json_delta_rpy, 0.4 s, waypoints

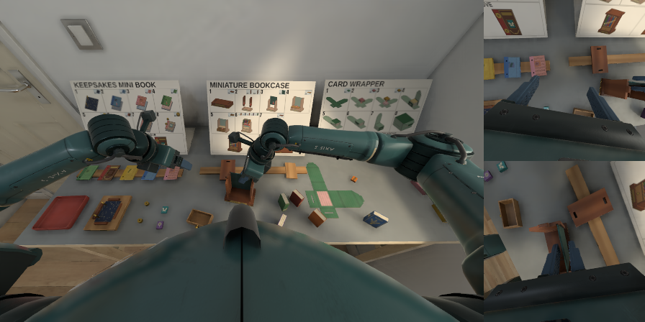R 414 -5 94, 7 34 -94, 98 -21 0, 18. L 422 210 158, 43 -12 -89, -27 -96 -1, 93. Base. Head 0 50. Camera 107 0 539, 65 0 -76, 0 -100 0

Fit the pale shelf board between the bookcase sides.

{"right": {"position": {"x": 0.2, "y": -0.2, "z": 16.3}}, "left": {"position": {"x": 0.1, "y": -0.1, "z": 0.2}}, "base": {"forward": -0.1, "left": 0.0, "turn_left": 0.0}}
